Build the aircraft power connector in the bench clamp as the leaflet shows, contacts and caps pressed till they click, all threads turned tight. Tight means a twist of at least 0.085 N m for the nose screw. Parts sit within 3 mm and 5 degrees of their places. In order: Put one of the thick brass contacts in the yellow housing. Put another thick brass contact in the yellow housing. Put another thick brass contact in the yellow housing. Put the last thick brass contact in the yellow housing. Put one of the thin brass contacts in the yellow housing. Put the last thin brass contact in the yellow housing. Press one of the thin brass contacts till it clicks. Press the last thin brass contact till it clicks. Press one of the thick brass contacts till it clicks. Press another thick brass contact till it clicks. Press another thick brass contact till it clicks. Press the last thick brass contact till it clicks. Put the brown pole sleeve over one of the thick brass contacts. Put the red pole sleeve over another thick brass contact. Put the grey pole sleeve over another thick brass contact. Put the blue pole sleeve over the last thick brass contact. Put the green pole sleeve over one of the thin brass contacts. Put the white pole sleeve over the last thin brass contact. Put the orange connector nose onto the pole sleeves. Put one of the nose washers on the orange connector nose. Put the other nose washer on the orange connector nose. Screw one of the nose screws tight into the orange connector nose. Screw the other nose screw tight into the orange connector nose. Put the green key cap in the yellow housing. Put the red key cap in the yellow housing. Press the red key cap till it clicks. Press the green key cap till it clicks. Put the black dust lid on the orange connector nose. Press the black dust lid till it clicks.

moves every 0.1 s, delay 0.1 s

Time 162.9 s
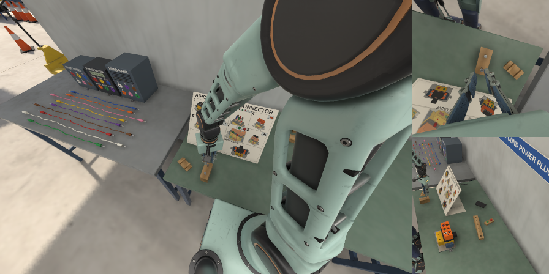C554 R504649323501600500402501481023e525506277

hold
hold
hold
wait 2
R498509499
R497518498500499501500
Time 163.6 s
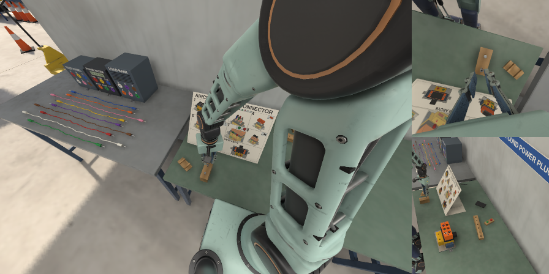C554 R504649324500600500402500481023e525507278

R498520498
R499515500500500500500
R499508500
R500503500
hold
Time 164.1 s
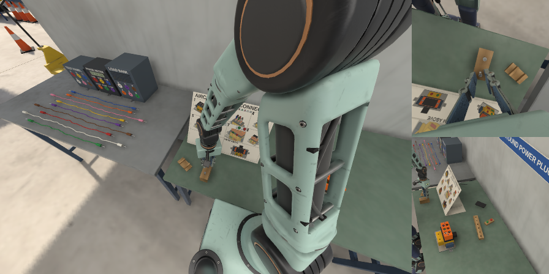C554 R503657323500600500402500480023e521510284

hold
R500500500500500500476
hold
hold
hold
